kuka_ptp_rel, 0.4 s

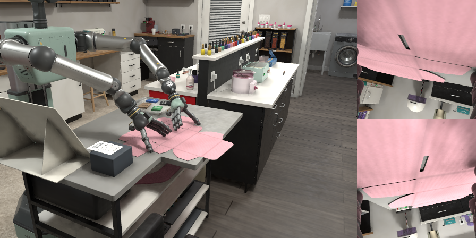R joints 94 16 -122 73 -31 -19 58, 785 -71 27, 67 14 -73, -3 99 16, 126, tips 0 -76 145, 23 74 147, 0 74 147, -23 74 147. L joints 90 29 -122 66 -12 -1 31, 823 161 27, 67 -35 -66, 32 93 -17, 126, tips 0 76 145, 23 -74 147, 0 -74 147, -23 -74 147. Torso joints 666. Base. Camera 1394 -1099 588, -42 84 -36, 89 45 1

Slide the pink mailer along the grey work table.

R: PTP_REL {A1 1.25, A2 2.65, A3 2.31, A4 6.99, A5 -6.38, A6 -3.26, A7 5.83}
L: PTP_REL {A1 1.05, A2 1.02, A3 -0.17, A4 3.49, A5 -1.10, A6 0.91, A7 -1.25}
